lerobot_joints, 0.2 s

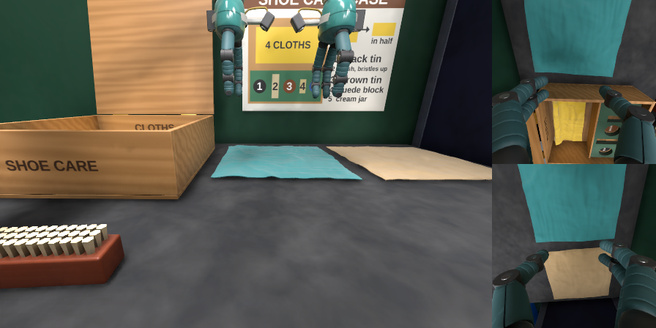R joints 136 58 -92 75 110 -90 48, 609 -165 149, 1 0 -100, 100 -4 1, 77, tips 0 -48 146, 12 46 147, -12 46 147. L joints 128 35 -69 58 -87 102 -130, 620 30 153, 1 -1 -100, -100 3 -1, 78, tips 0 48 146, 12 -47 147, -12 -47 147. Torso joints 329. Base. Head 0 17. Camera 182 1 125, 96 0 -29, 0 -100 0
{"right_j1.pos": 135.6, "right_j2.pos": 58.1, "right_j3.pos": -92.1, "right_j4.pos": 75.5, "right_j5.pos": 109.8, "right_j6.pos": -90.0, "right_j7.pos": 47.6, "right_grip.pos": 61, "right_thumb_x.pos": 0.0, "right_thumb_y.pos": -47.8, "right_thumb_z.pos": 145.8, "right_index_x.pos": 11.5, "right_index_y.pos": 46.3, "right_index_z.pos": 146.9, "right_middle_x.pos": -11.5, "right_middle_y.pos": 46.1, "right_middle_z.pos": 147.1, "left_j1.pos": 127.9, "left_j2.pos": 34.8, "left_j3.pos": -68.7, "left_j4.pos": 57.8, "left_j5.pos": -86.7, "left_j6.pos": 102.0, "left_j7.pos": -129.8, "left_grip.pos": 62, "left_thumb_x.pos": 0.0, "left_thumb_y.pos": 47.8, "left_thumb_z.pos": 146.1, "left_index_x.pos": 11.5, "left_index_y.pos": -47.0, "left_index_z.pos": 146.7, "left_middle_x.pos": -11.5, "left_middle_y.pos": -47.0, "left_middle_z.pos": 146.9, "t1.pos": 328.6, "forward.pos": 0.0, "left.pos": 0.0, "turn_left.pos": 0.0, "pan.pos": 0.0, "tilt.pos": 17.1}

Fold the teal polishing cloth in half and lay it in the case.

{"right_j1.pos": 135.6, "right_j2.pos": 58.1, "right_j3.pos": -92.1, "right_j4.pos": 75.5, "right_j5.pos": 109.8, "right_j6.pos": -90.0, "right_j7.pos": 47.6, "right_grip.pos": 61, "right_thumb_x.pos": 0.0, "right_thumb_y.pos": -48.1, "right_thumb_z.pos": 145.8, "right_index_x.pos": 11.5, "right_index_y.pos": 46.6, "right_index_z.pos": 146.9, "right_middle_x.pos": -11.5, "right_middle_y.pos": 46.5, "right_middle_z.pos": 147.1, "left_j1.pos": 127.8, "left_j2.pos": 34.9, "left_j3.pos": -68.7, "left_j4.pos": 57.8, "left_j5.pos": -86.7, "left_j6.pos": 102.0, "left_j7.pos": -129.8, "left_grip.pos": 62, "left_thumb_x.pos": 0.0, "left_thumb_y.pos": 48.1, "left_thumb_z.pos": 146.1, "left_index_x.pos": 11.5, "left_index_y.pos": -47.4, "left_index_z.pos": 146.7, "left_middle_x.pos": -11.5, "left_middle_y.pos": -47.4, "left_middle_z.pos": 146.9, "t1.pos": 328.6, "forward.pos": 0.0, "left.pos": 0.0, "turn_left.pos": 0.0, "pan.pos": 0.1, "tilt.pos": 17.0}
